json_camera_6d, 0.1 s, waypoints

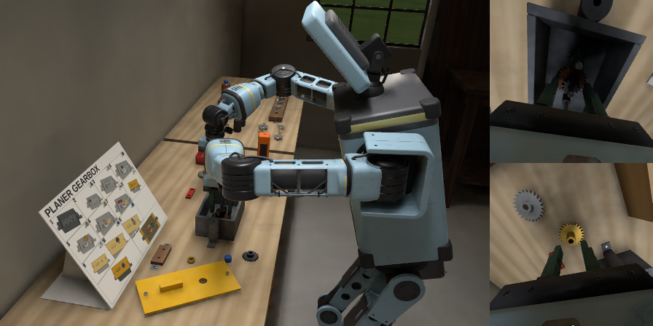R -113 26 1616, -5 90 43, 93 19 -30, 35. L -78 153 1430, -5 90 43, -98 -12 14, 47. Base. Camera 815, 4 -90 -44
{"right": {"position": [-0.113, 0.026, 1.616], "rotation": [0.353, -0.392, 0.849, 0.934, 0.194, -0.299], "gripper": 0.035}, "left": {"position": [-0.078, 0.153, 1.430], "rotation": [-0.176, 0.415, -0.893, -0.983, -0.118, 0.138], "gripper": 0.047}, "base": [0.000, 0.000, 0.000]}

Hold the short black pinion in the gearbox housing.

{"right": {"position": [-0.113, 0.026, 1.616], "rotation": [0.355, -0.394, 0.847, 0.934, 0.197, -0.300], "gripper": 0.035}, "left": {"position": [-0.078, 0.153, 1.430], "rotation": [-0.168, 0.424, -0.890, -0.985, -0.116, 0.131], "gripper": 0.047}, "base": [0.000, 0.000, 0.000]}
